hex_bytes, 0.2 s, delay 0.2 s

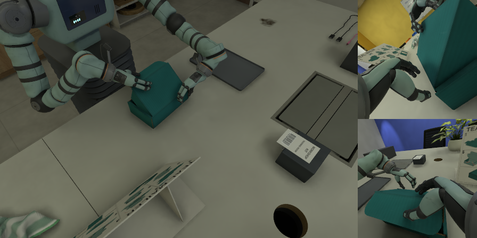R -152 570 635, 52 61 59, 70 9 -71, 55, tips 14 8 105, 18 74 106, 4 76 105. L 6 656 621, -27 95 -13, 61 28 74, 48, tips 13 -9 104, 18 -70 105, 3 -69 105. Base. Camera 1470, -2 79 61, 100 3 0

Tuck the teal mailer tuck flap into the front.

7C08368628048006493DF8008008008007EF7FA80080080084D801850800800800680800800800800800800800800800800800800
